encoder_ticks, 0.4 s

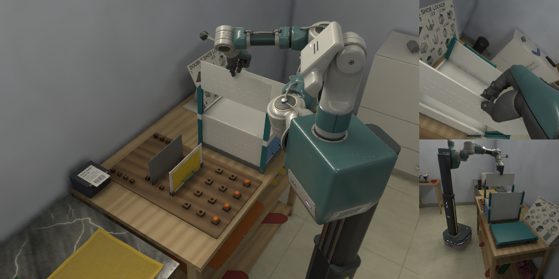R joints 72 140 -81 110 65 -98 114, 10 -665 1233, -1 -6 -100, -81 -59 4, 0, tips 15 38 124, 24 49 125, 6 50 124, -9 40 58, -20 39 54. Torso joints 877. Base. Camera 537 568 2010, -25 -73 -64, -95 32 0
2872,3644,1132,3296,2786,932,3343,0,15,38,124,24,49,125,6,50,124,-9,40,58,-20,39,54,877,0,0,2048

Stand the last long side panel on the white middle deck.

2885,3636,1076,3302,2763,963,3373,0,21,76,101,17,28,115,4,32,112,-10,40,58,-20,38,54,877,0,0,2048
